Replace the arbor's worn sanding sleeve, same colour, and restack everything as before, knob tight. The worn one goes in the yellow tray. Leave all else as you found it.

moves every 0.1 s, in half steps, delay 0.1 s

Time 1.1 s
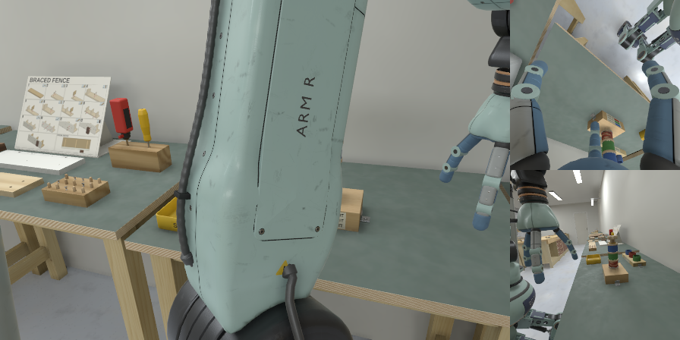C523 R586562361500600500401500517142t500418647i571541647m429541647e514471323

hold
B501502498
B505507494
B511514489
B516521484
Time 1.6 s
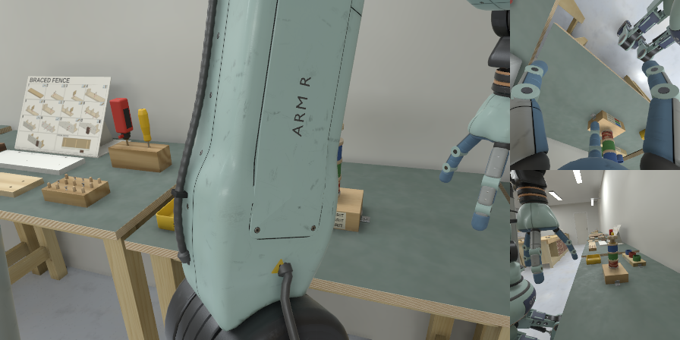C523 R586562361500600500402500518142t500418647i571541647m429541647e513471324

B520526480
B523530477
B525532475
B526533474
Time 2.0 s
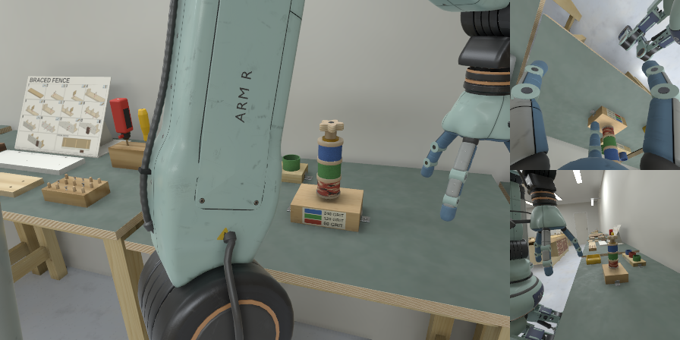C523 R579562367500600500403500524142t500418647i571541647m429541647e505471333

B525532475
B522529477
B519525480
B516520484
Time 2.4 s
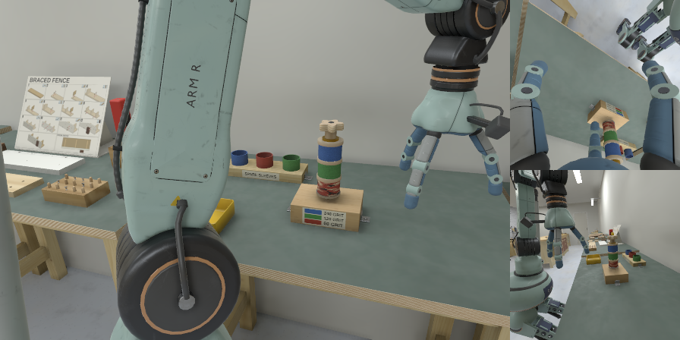C523 R571562374500600500405500531142t500418647i571541647m429541647e495471346

B511514489
B505507495
hold
hold
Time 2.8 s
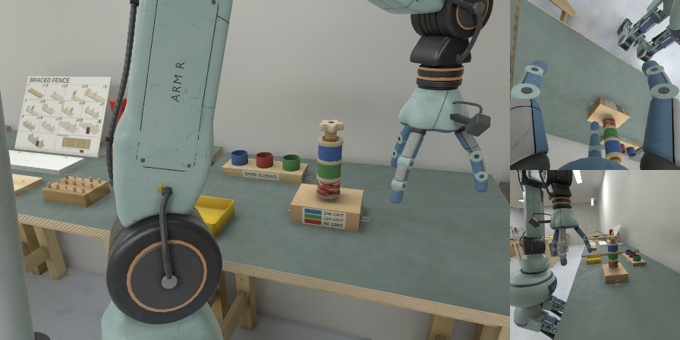C523 R569562377500600500406500534142t500418647i571541647m429541647e491471352

hold
hold
hold
hold
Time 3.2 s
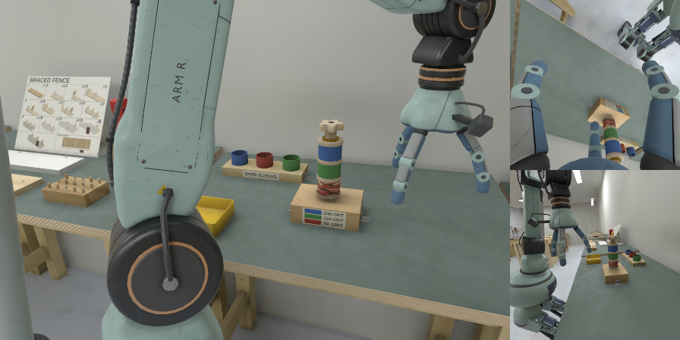C523 R569562377500600500406500534142t500418647i571541647m429541647e491471352

R500488502t500507500i494497500m506497500
R496476509500502500500t500512500i490494500m510494500
R486472530500510500500t500511500i490494500m510494500
R478472553500522500500t500509499i491495499m509495499
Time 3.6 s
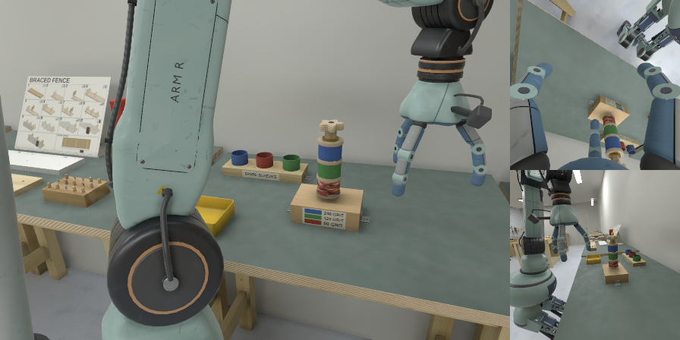C523 R568559378500600500406500535130t500427647i563536647m437536647e490471352

R472474574500530500500t500506500i491495500m509495500
R466476587500532500500t500505500i490495500m510495500
R465476591500534500500t500506500i490494500m510494500
R465474591502534502500t500507500i490494500m510494500
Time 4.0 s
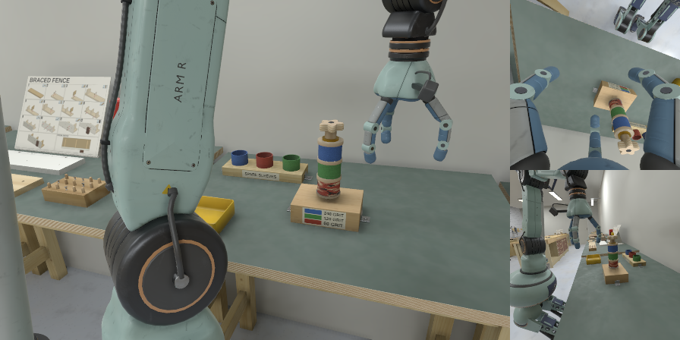C523 R562553395501600499416501555108t500435647i552530647m448530647e488471353

R465474591502534502500t500508500i490494500m510494500
R466476589502534500500t500508500i496498500m504498500
R464476589502536500500t500508500i496498500m504498500
R464476589502534500500t500508500i497498500m503498500
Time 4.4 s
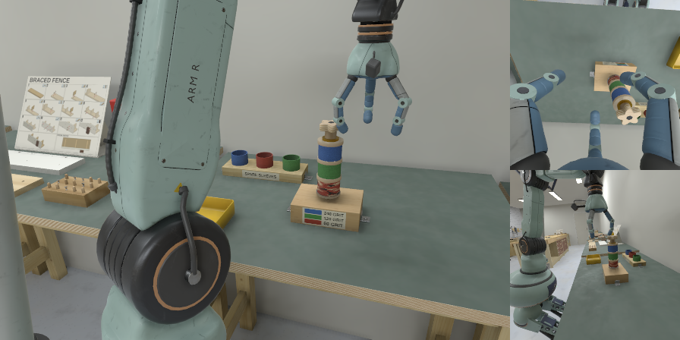C523 R554548415501600499434501575087t500445647i543525647m457525647e490472357

R466474589502534500500t500504500i500499500m501500500
R466476587502534502500t500506499i488493498m512493498
R470484574502530502500t500504500i498499500m501499500
R478494557502524500500t500511499i487493498m513492498
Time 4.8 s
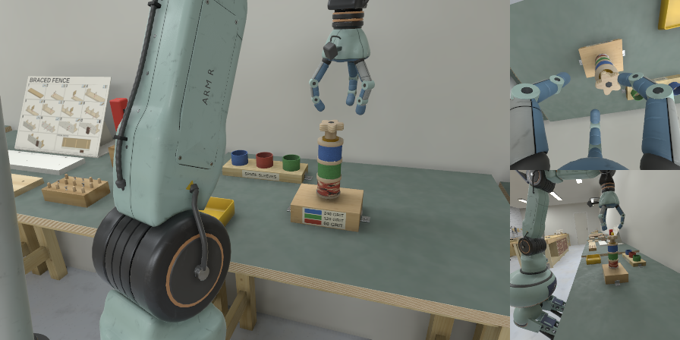C523 R547542434500600499454501589074t500452646i537521646m463522646e493475365

R488508534502514500500t500501501i504502501m496502501
R495518515t500499500
R499514504i507504501
hold
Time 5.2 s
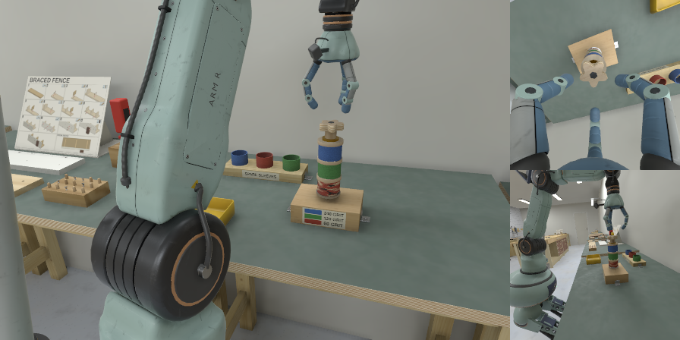C523 R544544441500600500463500593072t500455647i538522647m462522647e495478370

hold
hold
R498508498
R499520494
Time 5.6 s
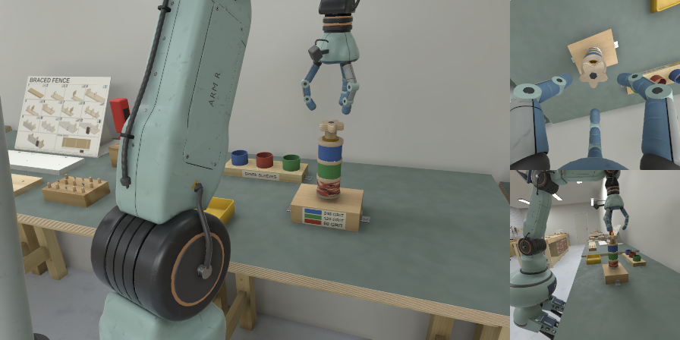C523 R544545441500600500462500593076t500454646i540523647m461523647e495478369

R497536491500498500500
R499544494
R499538496
R500526498
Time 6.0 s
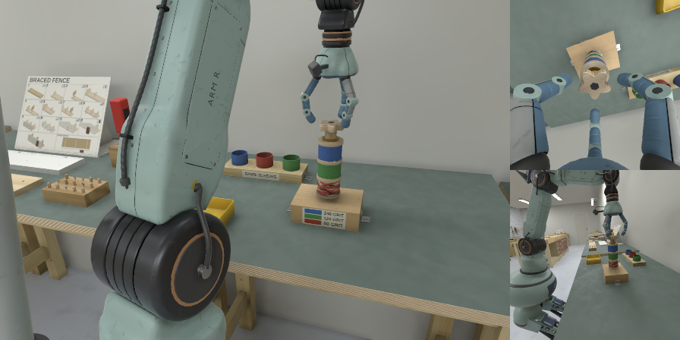C523 R544553439500600500462500592076t500454646i540523647m461523647e494477369

R500514500
hold
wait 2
Rt500512500i489494500m511494500
hold
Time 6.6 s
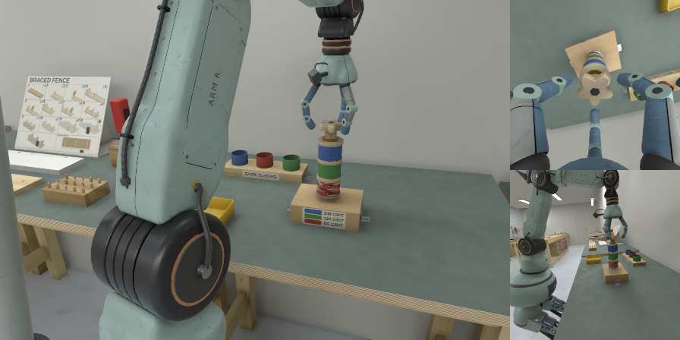C523 R544555439500600500462500592076t500454646i540523647m461523647e494477369

Rt500512500i489494500m511494500
Rt500512500i489494499m511493499
Rt500512500i489494499m511493499
Rt500512500i489494500m511493500
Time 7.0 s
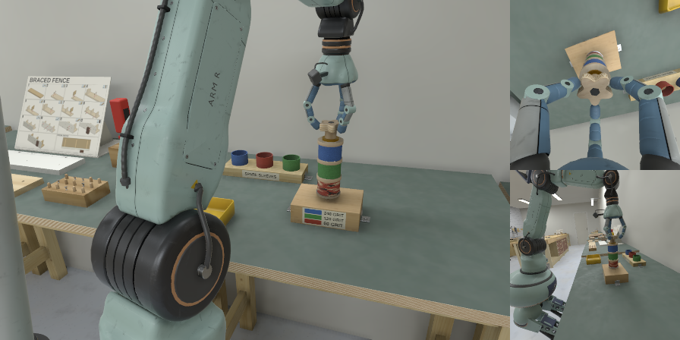C523 R544555439500600500462500592048t500468647i528516647m472516647e494477369

Rt500501500i499500500
Rt500509496i489495495m511494495
Rt500518491i479489488m522487486
Rt500519491i477489488m522488486
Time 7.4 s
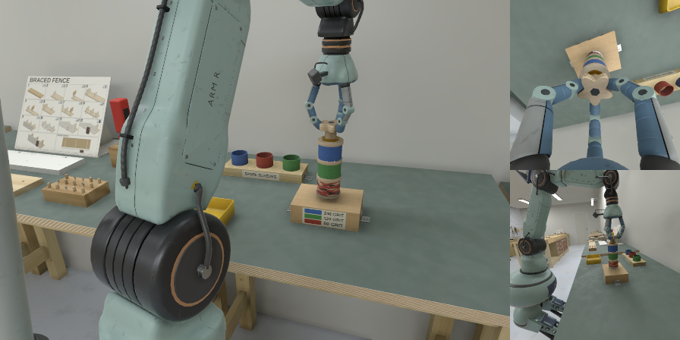C523 R544555439500600500462500592038t500473647i524513647m478513648e494477369

Rt500519491i477489488m523487486
Rt500520490i475488486m526485484
Rt500522489i472487484m528483482
R500498502500496500500
R500498502500484500500
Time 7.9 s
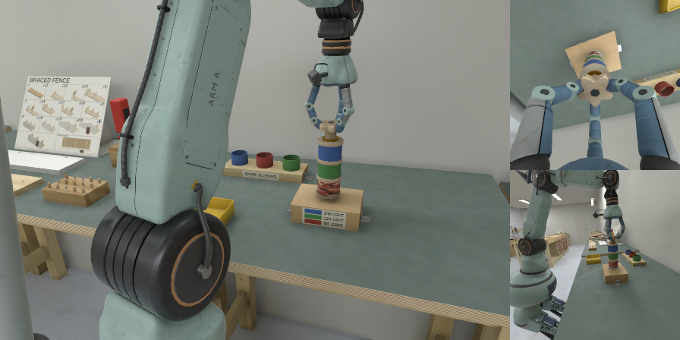C523 R544556439500600500461500592035t500475646i522512646m478513646e494477369

R500498502500466500500
R497496504500440500500
R497498504500420500500
R495498503500414500500
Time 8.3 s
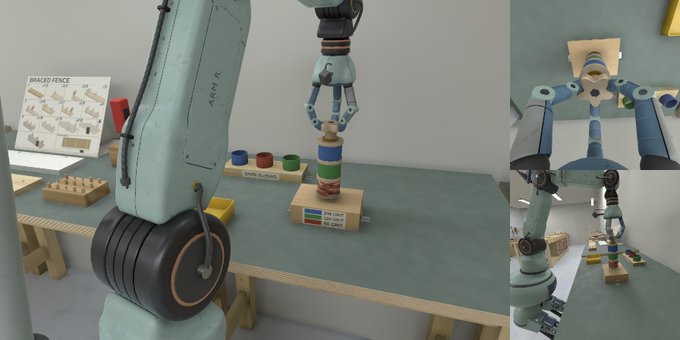C523 R543556439500600500434500575034t500475646i522512646m478513646e494478369

R496498501500414498500
R498498502500432498500
R498498502500452500500
R500498502500474500500
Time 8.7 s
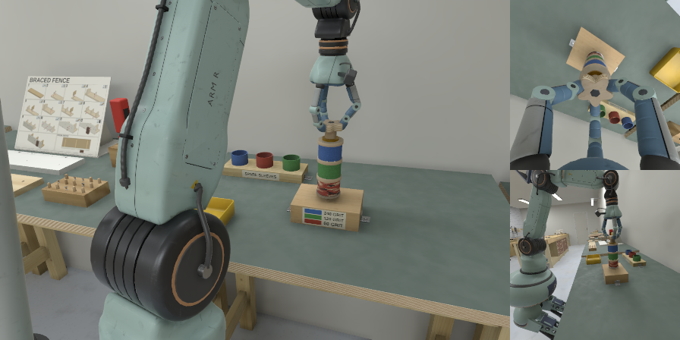C523 R543556439500600500404500528034t500475646i522512646m478513646e494477369

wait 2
R500498502t500516493i478491489m522486487
Rt500506498i492497497m508495497
R497498504t500499500i501500500m499501500
R493498503t500497500i503502500m498502500
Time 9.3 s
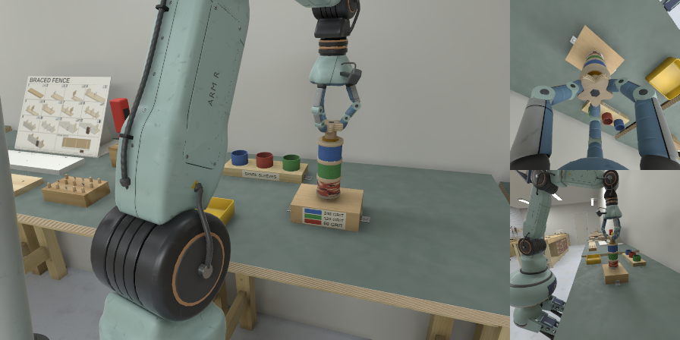C523 R542555439500600500402500521036t500474646i523512646m478513647e494477369

R491498504t500496500i504503500m496503500
R487500504t500484500i514511500m484509500
R483500505t500469499i527518499m476514500
R481500505t500454496i533520500m469517500
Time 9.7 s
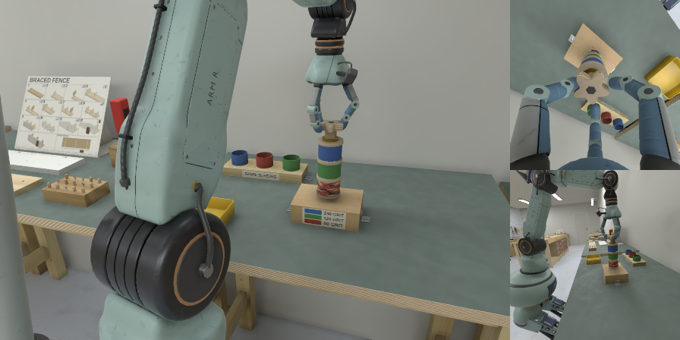C523 R540555440500600500402500521058t500462647i532518646m469518647e493477369

R479500504t500471499i523514500m476513500
R477500504t500489500i511507500
R475500506t500504502m494503499
R474500510
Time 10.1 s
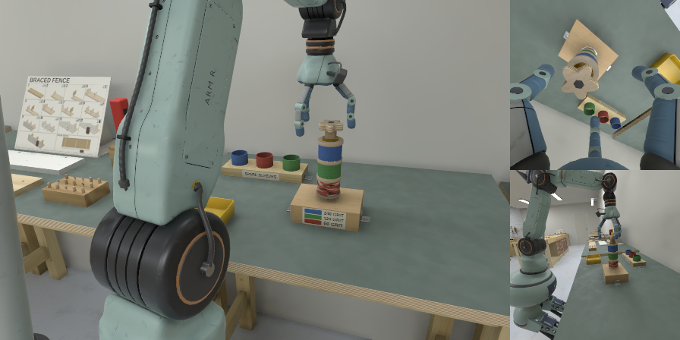C523 R535555441500600500402500521121t500429646i559534647m442533647e491476368

R473500524
R473500536t500501500
R464500532
R452500516t500503500
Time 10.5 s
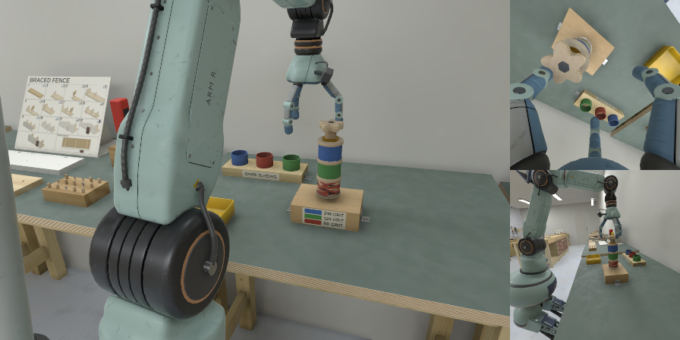C523 R530555446500600500402500522122t500430647i559534647m441534647e491477370

R451498489t500504500
R459498468
R478498453t500503500
R501500449
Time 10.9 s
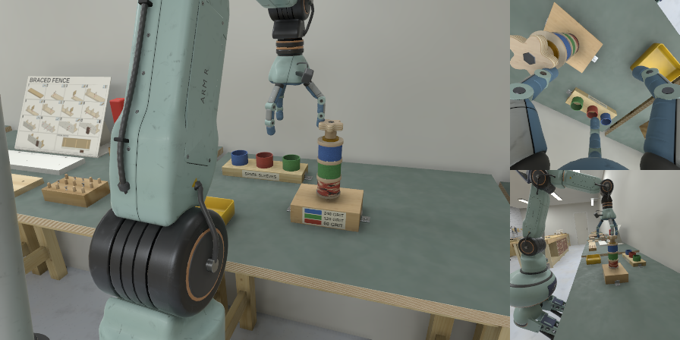C523 R520555444501600500402501521119t500433646i559534647m441534647e487475367

R522500455
R538500468t500498500
R548498490
R550500513t500495500
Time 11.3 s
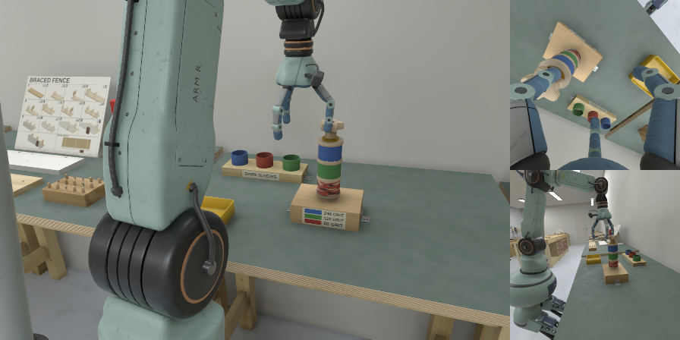C523 R525555435500600500402500521117t500437647i559534647m441534647e485472360

R540500536t500494500
R521502551t500496500
R497502552
R476500544
